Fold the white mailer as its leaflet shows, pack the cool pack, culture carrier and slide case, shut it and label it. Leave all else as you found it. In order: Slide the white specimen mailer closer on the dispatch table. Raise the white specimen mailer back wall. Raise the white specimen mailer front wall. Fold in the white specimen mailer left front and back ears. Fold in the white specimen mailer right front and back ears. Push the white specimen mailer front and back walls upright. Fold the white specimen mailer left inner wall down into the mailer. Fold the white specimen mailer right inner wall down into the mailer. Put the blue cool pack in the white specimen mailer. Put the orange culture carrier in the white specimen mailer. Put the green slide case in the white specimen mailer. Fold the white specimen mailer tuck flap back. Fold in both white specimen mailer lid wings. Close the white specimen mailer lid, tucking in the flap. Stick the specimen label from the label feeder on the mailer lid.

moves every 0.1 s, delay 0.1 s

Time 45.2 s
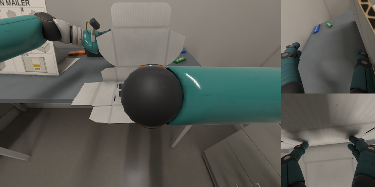C545 R503560314495566575400495497106t500438645i512562646m488561646e580519269 L479541359582541540518547414126t500580643i512421643m488421643e409514265 E500545

L468509514489487496500t500503499i500500501m500500501
L453504511493492499500t500507498i500498500m500498500
L446502504494493499500t500510497e478491493
L446504498493491498500i500499500m500499500e475494487
L446506494491489496500e476497483
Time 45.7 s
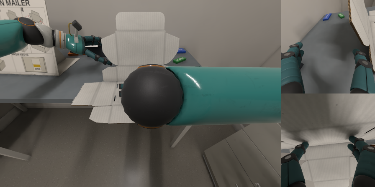C545 R503561314495566575400495497106t500438646i512561646m488561646e580519269 L456544363575544549539530413126t500575645i512426646m488426646e403513262 E500545

L449506493490489495500e479497483
Ri500483503 L467504496494493496500
L488502499
L500502500499500500500
hold
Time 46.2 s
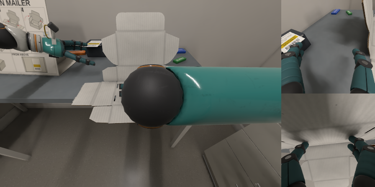C545 R503561314495566575400495497106t500438646i512561647m488561646e580519269 L438546361571545554551518416126t500575645i512426646m488426646e395512256 E500545

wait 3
L501501501
L501502500
Ri500483502
hold
hold
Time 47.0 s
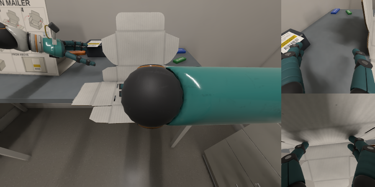C545 R503561314495566575400495497106t500438646i512561647m488561646e580519269 L439546361571546553551518416126t500575645i512426646m488426646e395512256 E500545

R505498499t500506500i500488501m500492501 L503503472498500499500t500493500i500507500m500507500
R506486500497501494500t500512500i500486500m500487500 L506504443496500497500t500487500i500512500m500512500
R510484507492500495500m500488500 L506503431495501497500t500488500i500512500m500512500
R515490513485498497500t500507500i500490500m500489500 L507502431495501497500t500491500i500511500m500511500e473498444
R519497515481498499500t500504500i500496500m500495500 L508505431495501496500t500494500i500511500m500511500e477495444
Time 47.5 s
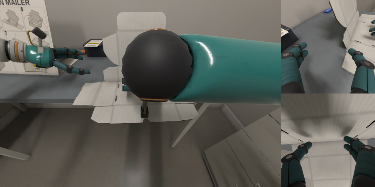C545 R507556316498573569400500498083t500449646i512548647m488549646e581516272 L441547337573546551551512415107t500562646i512438647m488438647e385514238 E500545

R519499516480499500500t500505500i500495500m500495500 L507505432495501496500t500495500i500504500m500504500
R517500515480499500500t500507500m500495500 L507505432495502496500t500495500i500504500m500504500
R514502514480499499500t500503500i500495500m500494500 L509506432495501496500t500499500i500501500m500501500
R508507512481499498500t500517498i500484498m500484498 L518511437497497498500t500496501i500508500m500508500
R502511510482500498500t500502500i500499500m500499500 L528516442498494499500t500500499i500502500m500502500
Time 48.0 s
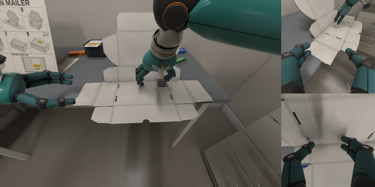C545 R516556324498593537400500496068t500455646i512540647m488541647e587507276 L447550300576546547552501415093t500556646i512446647m488446647e376510207 E500545

R499511505488501498500 L534519446499492499500t500498500i500501500m500501500
R499509501 L537519450500491499500t500486500i500510500m500510500e525517451
R500510499500500500500t500498500i500504500 L540521454501491498500t500499500i500501500m500501500e544529442
R501510499 L543524459502491498500t500501500i500498500m500498500
R501512500 L549530472504494495500t500505499
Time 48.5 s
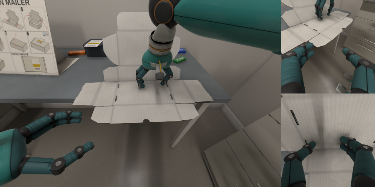C545 R515560325499597524400500496065t500458646i512539646m488540647e583506279 L467560272568544559565500424079t500549646i512453647m488453647e386515179 E500545

R501514499i500503501 L553537486507497491500
R502514499 L550533500508498492500
R502514499i500504502 L543524510505499495500
Ri500505503 L537511521503500497500
Ri500506503 L530502528
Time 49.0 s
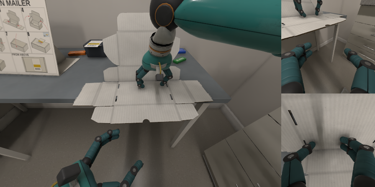C545 R515561326498597525400499496065t500457645i512538645m488541647e583506279 L493575270569528567570500428086t500552645i512449647m488449647e403529181 E500545

Ri500507503 L519499522
Rt500501500
Ri500508504
hold
Ri500509504
